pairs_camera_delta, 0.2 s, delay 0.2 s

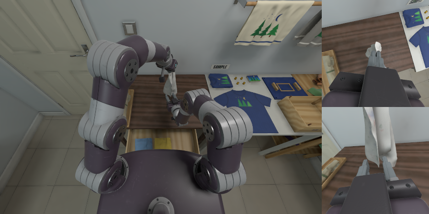R 63 -76 881, -25 -69 68, 97 -21 14, 39. L 52 -214 725, 24 1 97, 91 35 -23, 2. Base. Head 0 57. Camera 1628, 0 -54 -84

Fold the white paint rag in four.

R: position x=-4 y=-13 z=+10 rotation rx=-0.2 ry=+0.0 rz=+0.0 | L: position x=+0 y=+0 z=+0 grip=-2 | base forward=+0 left=+0 turn_left=+0.0
